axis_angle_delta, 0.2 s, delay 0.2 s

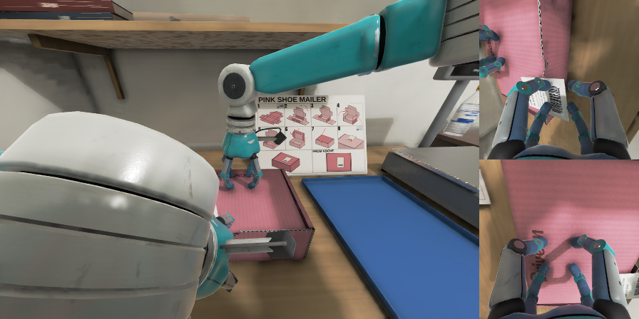R 495 -23 107, 1 1 -100, -71 70 0, 51, tips 0 -32 123, 32 0 123, 0 32 123, -32 0 123. L 316 39 106, 53 0 -85, -60 -71 -37, 39, tips 0 26 123, 26 0 123, 0 -26 123, -26 0 123. Base. Head -3 29. Camera 167 -4 341, 88 -4 -48, -5 -100 0

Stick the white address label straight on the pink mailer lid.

right position: -0.1 -0.1 -0.4; rotation: -0.47 0.88 0.01 0.6; gripper: 5.1; thumb: 0.0 0.0 0.0; index: 0.0 0.0 0.0; middle: 0.0 0.0 0.0; ring: -0.5 0.0 0.2
left position: 0.4 0.3 0.1; rotation: -0.07 -1.00 0.02 1.7; gripper: 4.0; thumb: 0.0 0.1 0.0; index: 0.1 0.0 0.0; middle: 0.0 0.0 0.0; ring: 0.0 0.0 0.0
base: 0.0 0.0 0.0
